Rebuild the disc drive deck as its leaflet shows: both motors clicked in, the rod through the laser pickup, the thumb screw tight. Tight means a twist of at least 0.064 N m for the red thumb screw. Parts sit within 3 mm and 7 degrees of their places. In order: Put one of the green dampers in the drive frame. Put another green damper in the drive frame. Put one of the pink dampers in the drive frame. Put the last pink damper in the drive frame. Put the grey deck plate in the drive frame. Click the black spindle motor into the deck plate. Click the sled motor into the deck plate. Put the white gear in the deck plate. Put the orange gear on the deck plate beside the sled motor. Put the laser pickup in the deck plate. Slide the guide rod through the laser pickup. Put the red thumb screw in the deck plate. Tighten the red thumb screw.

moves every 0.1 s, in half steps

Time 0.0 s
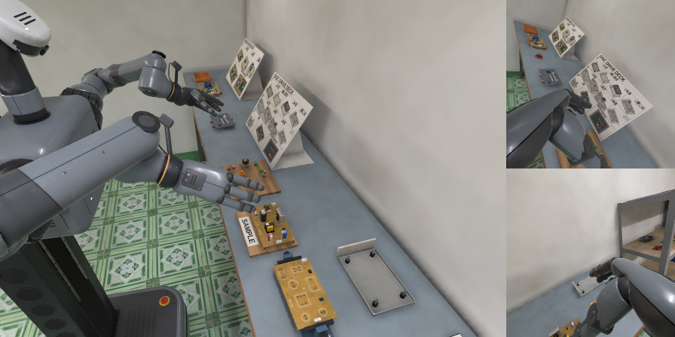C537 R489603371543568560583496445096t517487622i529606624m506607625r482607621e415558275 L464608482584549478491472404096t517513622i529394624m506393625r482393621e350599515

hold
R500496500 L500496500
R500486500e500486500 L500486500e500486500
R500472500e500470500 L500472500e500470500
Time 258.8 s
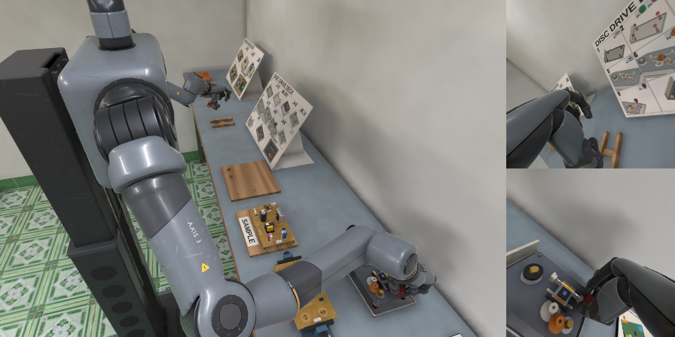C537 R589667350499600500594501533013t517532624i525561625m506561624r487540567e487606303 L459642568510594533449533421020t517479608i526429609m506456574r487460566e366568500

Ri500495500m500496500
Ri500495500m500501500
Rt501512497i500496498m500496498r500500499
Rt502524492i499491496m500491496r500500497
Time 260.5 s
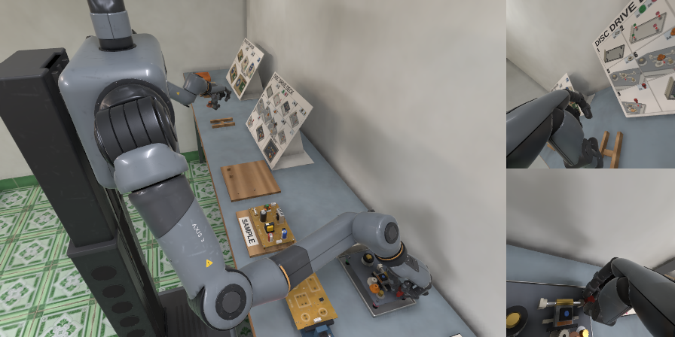C537 R589667350499600499596501473006t512534623i524554624m506560624r487542557e486616315 L459642569510594533449533421020t517479608i526429609m506456574r487460566e366568500

Rt499500500i500500499m500499500r500499501
Rt497499500i500501500m500501500
Rt498499499i500502500m500501500
Rt499499499i500502500m500502499
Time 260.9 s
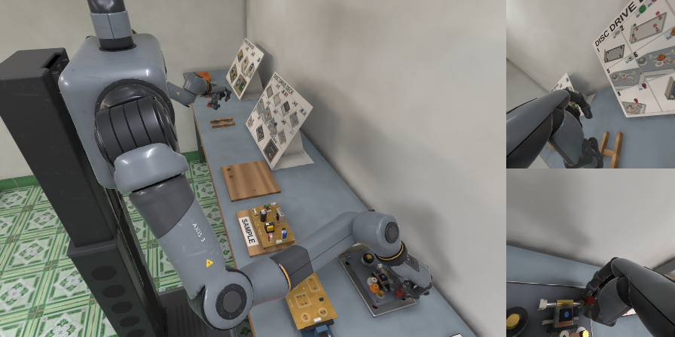C537 R589667350499600499596501473010t512532623i524555624m506561625r487541558e486616315 L459642569510594533449533421020t517479608i526429609m506456574r487460566e366568500

Rt500498499i500503500m500502499
Rt502494500i501511501m500507500r500500503
Rt504495501i501513501r500499505
Rt504497501i501509501m500503501r500499506
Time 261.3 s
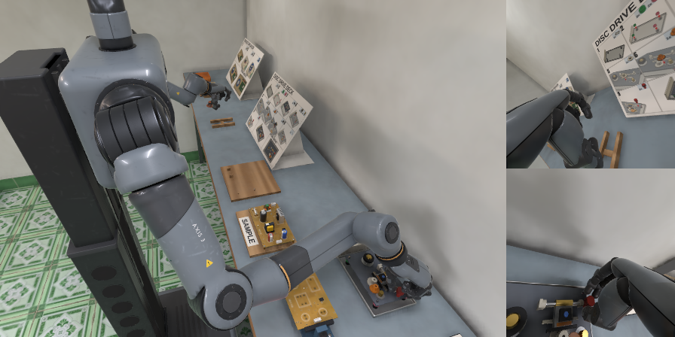C537 R589667350499600499596501473023t513527623i525565624m506567624r487540561e486616315 L459642568510594533449533421020t517479608i526429609m506456574r487460566e366568500

Rt503500501i500502500r500500505
R500496500m500499500
R500486500r500500502
R500476500t501500500
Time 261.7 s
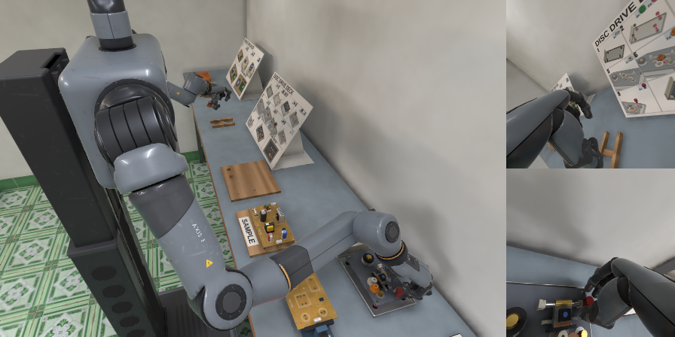C537 R589666350499600499596501473024t516527624i525567624m506567625r487540566e486615315 L459642568510594533449533421020t517479608i526429609m506456574r487460566e366568500

R498470499r500500501
R493456504501498498500
R484438510500494492500
R468428524503490484500
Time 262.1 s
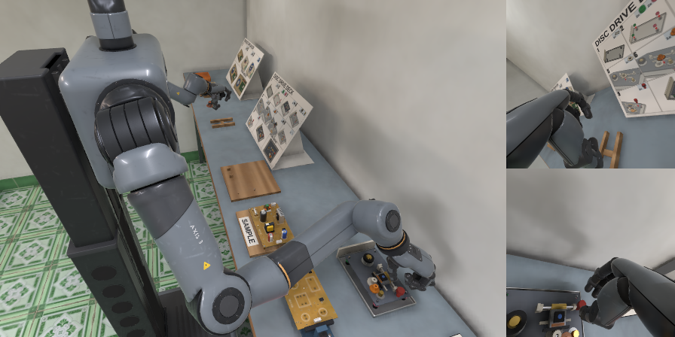C537 R588656351502600500597498475024t517526624i525567624m506567625r487540567e485615313 L459642568510594533449533421020t517479608i526429609m506456574r487460566e366568500

R442434541502486480500
R423450554502486480500
R414468564504486480500e436510483
R413482568504486480500e435510487
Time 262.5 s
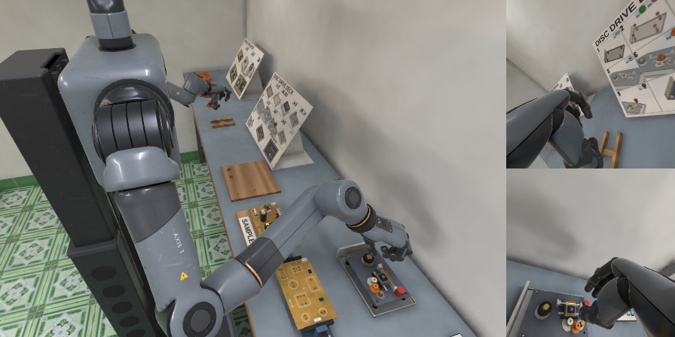C537 R574645362517598503597483484024t517526624i525567624m506567625r487540567e472617308 L459642568510594533449533421020t517479608i526429609m506456574r487460566e366568500

R416490565503486482500e436510491
R427492555505488485500e445508496
R441494545506490487500
R462496530504492493500
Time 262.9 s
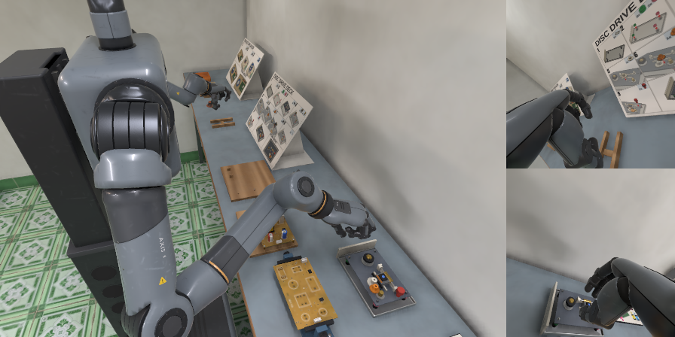C537 R559642374529595507596472492024t517526624i525567624m506567625r487540567e460618307 L459642568510594533449533421020t517479608i526429609m506456574r487460566e366568500

R483498514
R497500503
R500502500500500500500
R500502500
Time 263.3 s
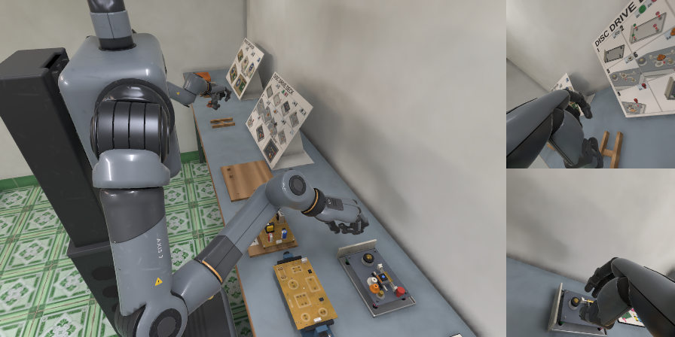C537 R557642375530595509595471493024t517526624i525567624m506567625r487540567e459619307 L459642568510594533449533421020t517479608i526429609m506456574r487460566e366568500

hold
hold
hold
hold
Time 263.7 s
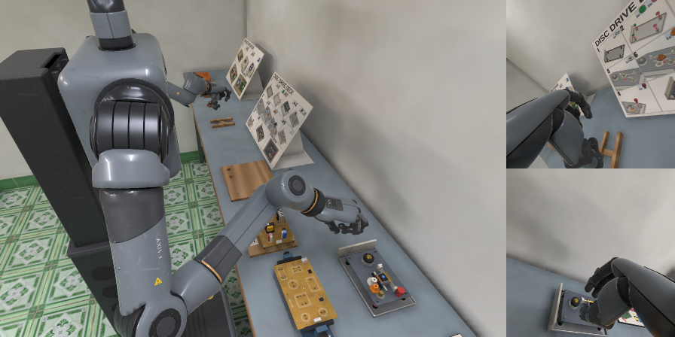C537 R556642376530595509595471493024t517526624i525567624m506567625r487540567e459619307 L459642568510594533449533421020t517479608i526429609m506456574r487460566e366568500

hold
hold
hold
hold
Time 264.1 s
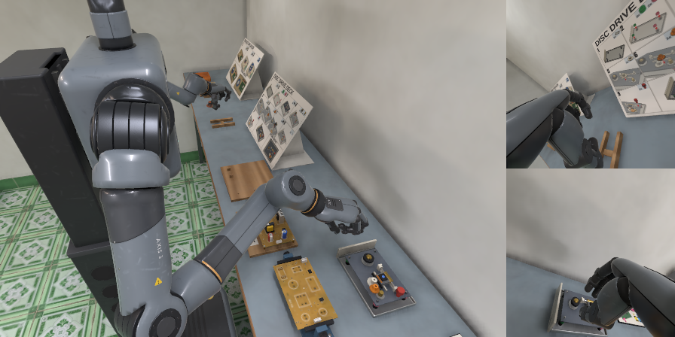C537 R557642376530595509595471493024t517526624i525567624m506567625r487540567e459619307 L459642568510594533449533421020t517479608i526429609m506456574r487460566e366568500

hold
hold
hold
hold
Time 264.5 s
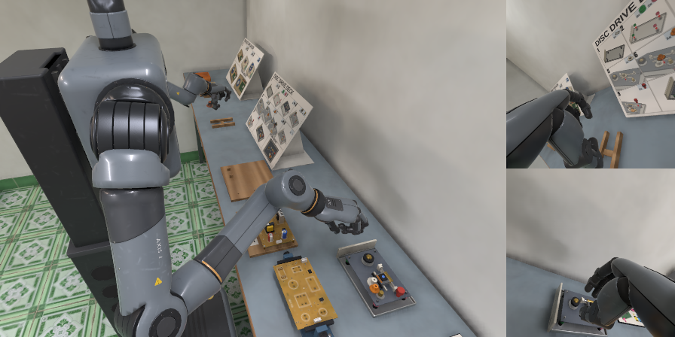C537 R557642376530595509595471493024t517526624i525567624m506567625r487540567e459619307 L459642568510594533449533421020t517479608i526429609m506456574r487460566e366568500

done
